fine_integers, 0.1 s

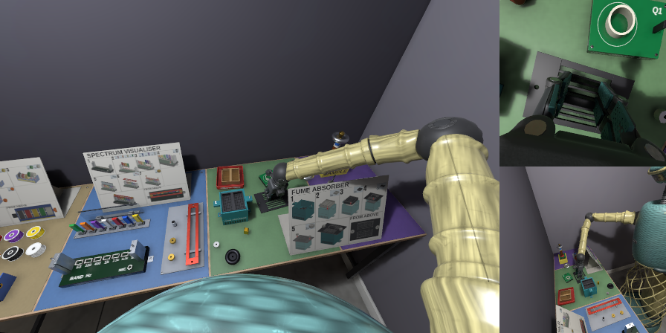R 731 -53 28, 22 10 -97, 39 -92 0, 49. Base. Head 6 46. Camera 131 8 844, 69 7 -72, 10 -99 0
73122,-5289,2827,-30060,-6144,-3726,4879,0,0,0,1007,8002

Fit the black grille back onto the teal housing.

73122,-5258,3452,-30058,-6139,-3726,3917,-2,1,-2,1028,8007
